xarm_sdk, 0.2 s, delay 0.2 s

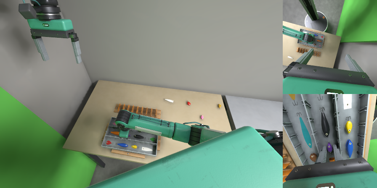R 456 -42 857, 0 0 -100, -89 46 0, 23. L 583 116 1380, -24 14 -96, 41 91 2, 110. Base. Head -19 50. Camera 129 -25 1648, 60 -21 -77, -32 -95 0
right.set_servo_cartesian([455.8, -42.0, 857.3, -180.0, -0.1, -117.6])
right.set_gripper_position(179)
left.set_servo_cartesian([583.2, 116.1, 1379.6, 178.5, -16.2, 156.3])
left.set_gripper_position(850)
base.move(0.0, 0.0, 0.0)
head.move(-18.9, 50.4)

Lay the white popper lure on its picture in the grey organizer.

right.set_servo_cartesian([456.5, -41.9, 869.9, -180.0, 0.0, -117.6])
left.set_servo_cartesian([583.0, 116.0, 1379.7, 178.5, -16.2, 156.3])
